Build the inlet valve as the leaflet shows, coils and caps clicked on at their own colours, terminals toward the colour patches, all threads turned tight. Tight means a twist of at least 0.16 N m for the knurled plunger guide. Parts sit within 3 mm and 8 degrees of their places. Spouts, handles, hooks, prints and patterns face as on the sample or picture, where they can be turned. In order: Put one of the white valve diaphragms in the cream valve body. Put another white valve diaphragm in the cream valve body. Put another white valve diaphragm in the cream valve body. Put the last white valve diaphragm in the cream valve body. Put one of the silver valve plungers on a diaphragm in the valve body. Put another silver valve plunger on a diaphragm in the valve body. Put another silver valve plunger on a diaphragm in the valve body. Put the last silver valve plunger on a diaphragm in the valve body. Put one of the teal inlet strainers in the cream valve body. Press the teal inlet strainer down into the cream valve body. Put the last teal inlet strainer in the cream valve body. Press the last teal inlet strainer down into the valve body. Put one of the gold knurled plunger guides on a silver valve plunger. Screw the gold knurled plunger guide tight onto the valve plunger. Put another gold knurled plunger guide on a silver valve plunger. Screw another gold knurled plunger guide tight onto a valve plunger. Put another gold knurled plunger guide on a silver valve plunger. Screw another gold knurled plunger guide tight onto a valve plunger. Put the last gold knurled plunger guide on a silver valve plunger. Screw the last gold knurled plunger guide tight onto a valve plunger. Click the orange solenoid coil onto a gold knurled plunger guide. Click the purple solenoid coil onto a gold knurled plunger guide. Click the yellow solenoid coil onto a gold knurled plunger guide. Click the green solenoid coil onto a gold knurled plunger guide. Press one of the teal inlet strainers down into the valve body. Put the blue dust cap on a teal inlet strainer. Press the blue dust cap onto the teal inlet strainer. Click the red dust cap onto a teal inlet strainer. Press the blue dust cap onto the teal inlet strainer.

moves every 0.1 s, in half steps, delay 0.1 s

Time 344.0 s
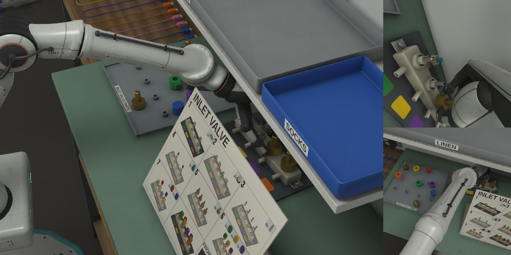C543 R549767524533579448586498551019t521538677i522595678m509562605r486558594l470555585e406681517

Ri500494500
Rt501507498i501494498m500500499l500500499
R498500498t501516496i502488496m500500496r500500496l500500497
Rt501519495i502485495m500500495l501501496
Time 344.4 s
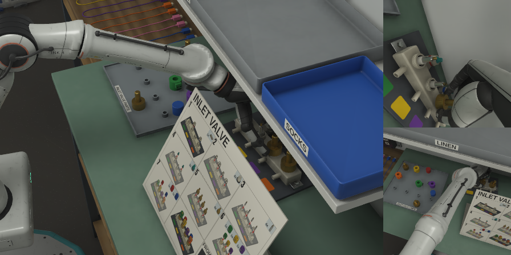C543 R549767524533579448586498551017t522538677i522592678m509562605r486558593l470555584e406681517

R498498500500498500500t501518496m500500495r500500496l501501496
R498498500t501519495i502483495m500500496r500500496l501501496
R498498500500496500500t502519495m500500496r500500496l501501497
Rt502520495i503483495m500500496r500501496l500501497
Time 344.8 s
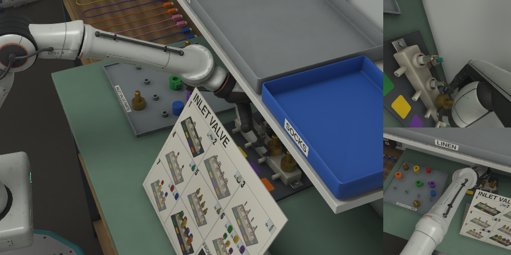C543 R549767524533579448585499552016t521539676i521591678m509562598r486557587l470557579e406681517

R500498500502510502500m500500496r500501496l500501497
R502498500506526504500m500500496r499501496l500501497
R506498500508546504500m500500496r499501496l500501497
R508496500510562504500m500501496
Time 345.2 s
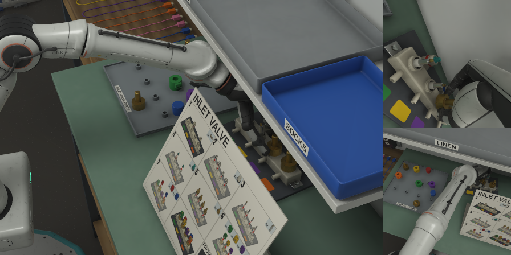C543 R549767524522582447593499536016t520540676i522591678m510562592r486559582l469558574e409684520

R508496500512568501500r500502498l500501498
R508496498512570499500
R508496496512570497500
R506496496510566498500
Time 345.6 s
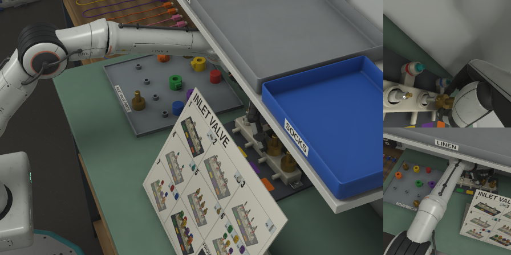C543 R550767524497587450600498491016t519540676i522591678m510563590r486560580l469559572e418692525

R504496496508556498500t506520495m500501499r499501499
R502496496506546498500
R500498496504530498500
R498498498
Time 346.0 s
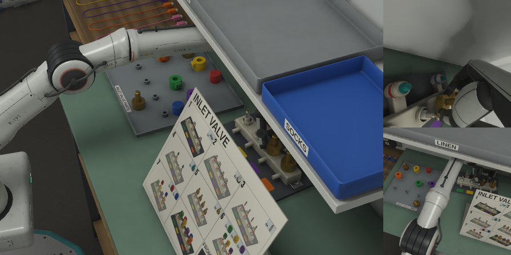C543 R550767524482590461589497454016t517539676i523590677m510564589r485561579l469559572e430707530

Rt509520495i501485496
hold
hold
Rt510520495
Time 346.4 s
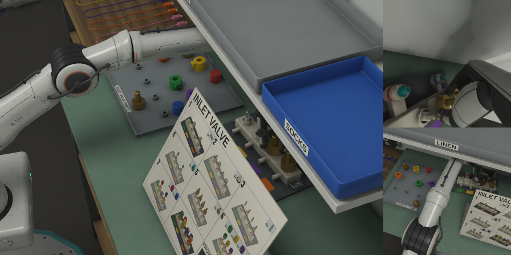C543 R550767524482590461588497452016t518540676i522590677m510564589r485561579l469560572e431710530

hold
R496498498
hold
hold
R496498498500504500500t506514497i501489497
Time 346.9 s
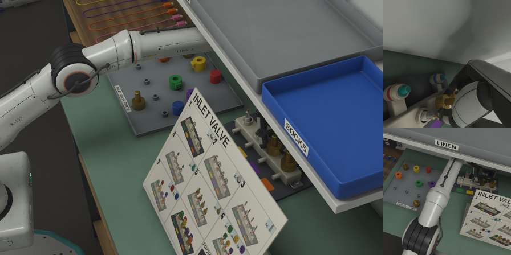C543 R550767524482590461588497452016t519540676i522590678m510564589r485561579l469560572e431710530

R496498498500500500500t502504499i500497499
R496498500496482502500t500499500i500501500
R494498502492464502500t500498500i500501500
R492498504490448502500t499498500i500501500
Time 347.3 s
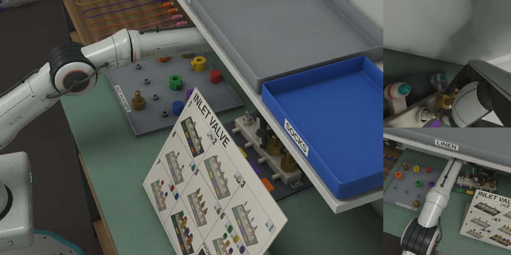C543 R550767524484589457592498461019t520538677i522592678m510564589r485561579l469560572e427704529

R490500504490438502500t499498500i500502500
R490500502488434501500t500495500i500505500m500499503r500499502l500499502
R488500501488430499500t501497500i500505500m500498509r500498506l501498505
R486500501488426497500t502498500m500497511r500498505l502496506
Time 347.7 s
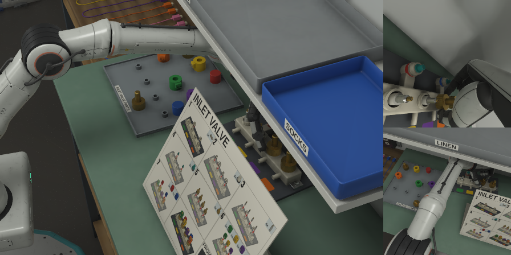C543 R550767524501585447600498500023t519535677i522596678m510564589r485560580l469559573e418692525

R488500499490432496500t502500500i500501500m499499510r500498509l501498507
R490500498494446496500m499500507
R494498498498468496500m500500503r500499506l500501504
Rm500500503r500500503l501500502
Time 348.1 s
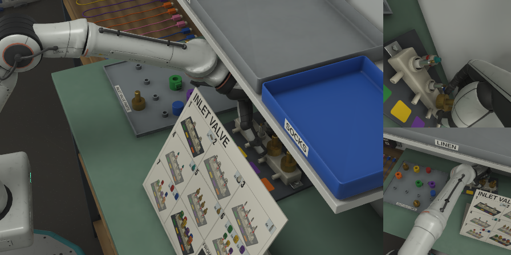C543 R549767524529579446588499547025t521534677i522599678m509561602r486557590l469556581e407682518

Rr500500502l501500502
Rt500501500
Rm500501501r500500501l500499501
R498498498l500499501
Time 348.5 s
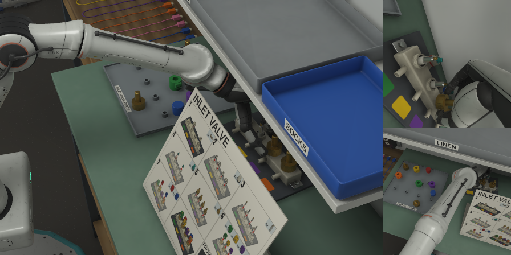C543 R549767524533579448586498552025t521534677i522599678m509561605r486557593l470556584e406681517

Rt500504500i499496500
Rt500505500
Ri500495500
Rt500504500i500495500
Rt500499500i500495500
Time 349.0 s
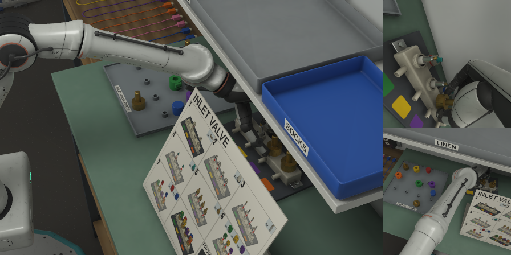C543 R549767524533579448586498552019t521538677i521596678m509562606r486557594l469555584e406681517

Rt500501500i500499500
Rt501507498i501494498m500500499r500500499l501500499
Rt501514496i502487496m500499495r500500496l501501496
Rt502519495i503482495
Rm500500495r500500496l501501496
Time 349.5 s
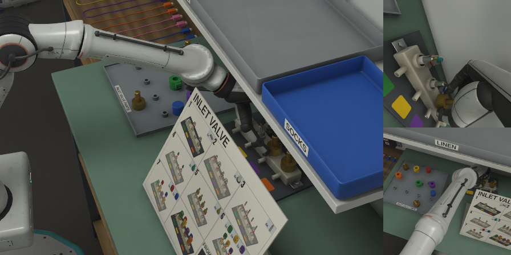C543 R549767524533579448586498551015t522540676i522592678m509561602r486557591l470556582e406681517

R498498500i502483495m500500495r500500496l501501496
R498498500500498500500m500500496r500501496
R498498500500496500500m500500496r500501496l500501497
Rm500500496r500501496l500501497
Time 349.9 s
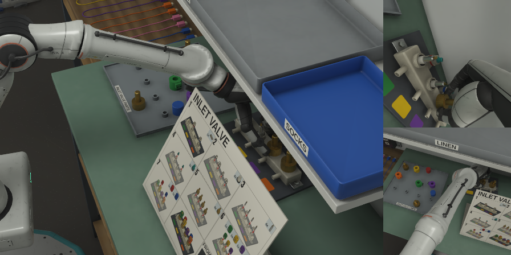C543 R549767524533579448585499552015t522540676i521592678m509561597r486557586l470557577e406681517

R498498500502502500500m500500496r500501496l500501497
R502498500504516502500m500500496r500501496l500501497
R504498500506536504500
R506496500510554504500m500502498r499502498
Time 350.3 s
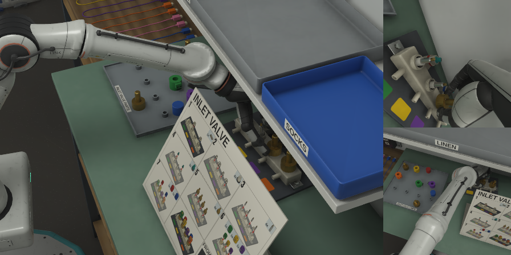C543 R549767524528580448589498545015t520541676i522591677m510562591r486558581l469559573e406682518

R508496500512566501500
R508496496512570501500
R508494496512570499500t507519495i502485496m500501499r500502499
R506494494510568498500
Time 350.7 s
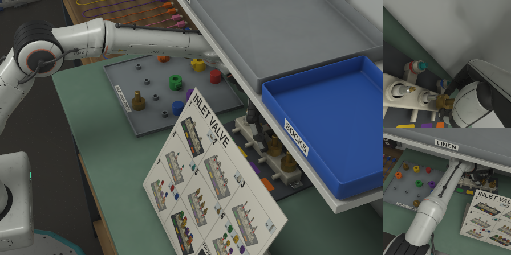C543 R550767524501586450600498498016t517540676i522591677m510563590r486560580l469559573e416690524

R504496494508564498500
R502496496508552498500t511519495i501485496l500501500
R500496502506538498500
R500496504502520500500
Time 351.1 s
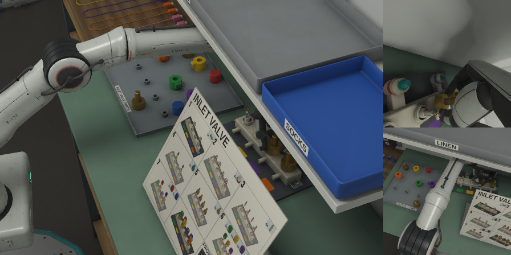C543 R550767523484590460590497456015t515540676i522589677m510564589r486561579l469560572e428705529

hold
Rt513519495i501488497
hold
R498496508t510513497i501492498
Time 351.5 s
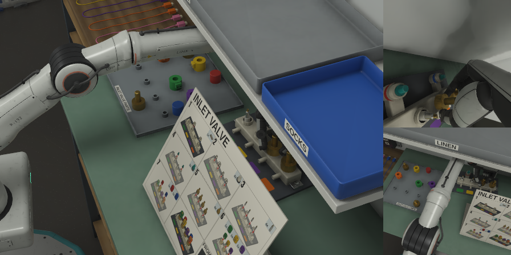C543 R550767523481590461588497452015t515540676i522589677m510564589r486561579l469560572e431709530

Rt503504499i500497499
R498496508500498500500t500499500i500501500
Rt500499500
R498496504500496500500t501499500i501500500
R498498500t501498500i501500500
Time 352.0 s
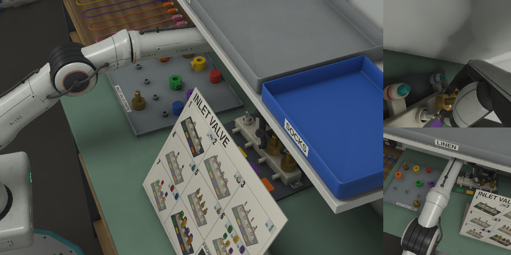C543 R550767524482590461588497453019t514538676i521593677m510564589r486561579l469560572e431709530

R496496500500496500500t502493500i500505500m500500503r500499502l500499502
R496490504496496502500t504489500i499514500m500498509r500497505l501497504
R497482512494494504500t505486500i500520500m499497511r500497509l501497508
R493484522488490507500i500512500m499499510r500499506l501499505
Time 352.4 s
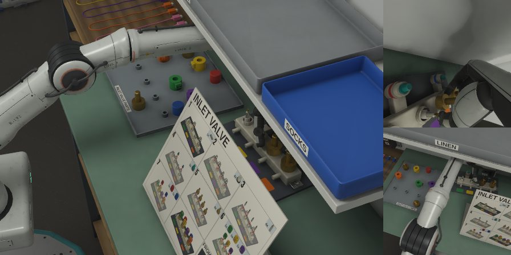C543 R550765525482589459589497455033t517529676i521603678m510562595r486559583l469557576e431709531

R490486533482486507500t503495500m500500507r500500505l500500504
R486488543478482509500r500500503l500500502
R482490549476480509500m500500502r500500503l500500502
R477494555472478509500r500500503l501500502
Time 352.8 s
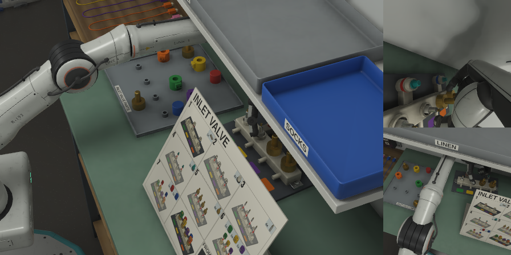C543 R548762532483582445594498467044t521521676i522612678m509562604r486558590l469557581e429710537

R473496557472478509500r500499502
R467498562472480507500m500500501r500499502l501499502
R459496566472482505500
R447494571476486505500
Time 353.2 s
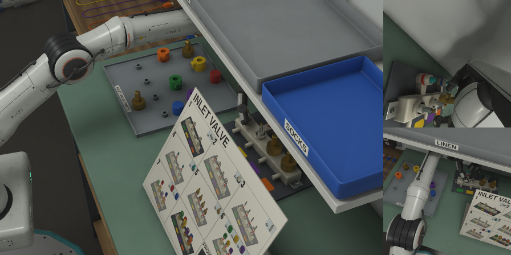C543 R542761545489567427598498483044t521521676i522612678m509562605r486557593l470556584e424709545

R433494573480492505500
R419492572486500503500
R405490569494508502500
R395488559500514502500
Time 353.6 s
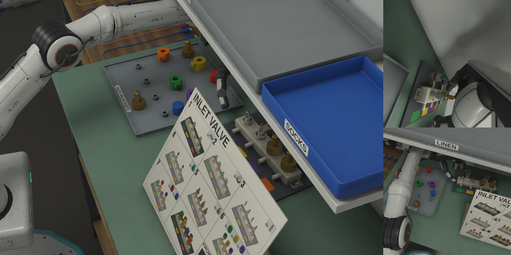C543 R529759558492557418599498488044t521521676i522611678m509562606r486557594l470556584e418706551

R392492547504518502500
R390492539506518500500
R387494533508518500500
R383498528508516502500
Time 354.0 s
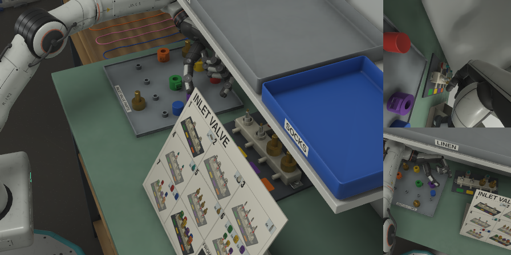C543 R503757572484559421597497477044t521521676i522611678m509562606r486557594l470556584e406697555

R381500524506514502500
R381502522504510502500
R383506520504508502500
R398510513504508502500
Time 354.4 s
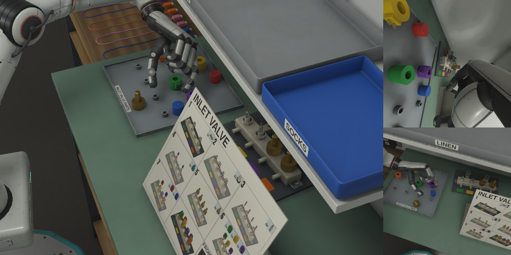C543 R477758578479563425596497471044t521521676i522611678m509562606r486557594l470556584e394688553

R418512510
R446512507
R468512504500504502500
R484508499
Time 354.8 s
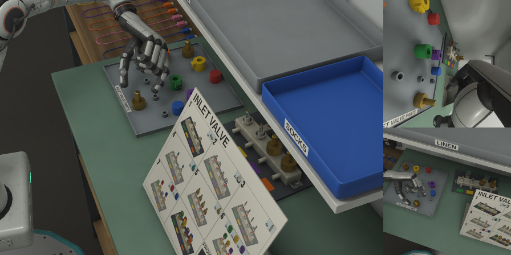C543 R462761580478564426595497469044t521521676i522611678m509562606r486557594l470556584e389685553

hold
R500498498502502502500
hold
hold
